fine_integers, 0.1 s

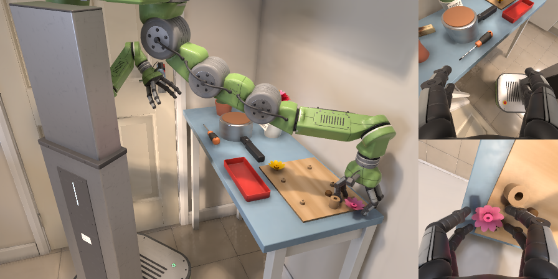R 232 -783 25, 5 -1 -100, 30 95 0, 60, tips 18 -38 147, 18 37 146, -18 38 146, -18 -37 146. L 364 36 150, -1 -69 -73, -100 0 2, 126, tips 18 74 147, 18 -74 147, -18 -74 147, -18 74 147. Base. Camera -639 -762 644, 76 44 -48, 51 -86 2
23212,-78330,2452,4756,30529,-77,5968,1848,-3825,14672,1842,3743,14633,-1842,3759,14625,-1842,-3739,14638,36436,3580,14990,17839,-17620,6848,12610,1842,7401,14657,1842,-7408,14653,-1842,-7408,14653,-1842,7409,14653,0,0,0

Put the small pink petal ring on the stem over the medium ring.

23216,-78349,2470,4758,30525,-84,4842,1848,-2975,14672,1842,2943,14633,-1842,2959,14625,-1842,-2939,14638,36433,3586,14995,17835,-17619,6852,12610,1842,7402,14656,1842,-7410,14652,-1842,-7410,14652,-1842,7410,14653,13,-9,4
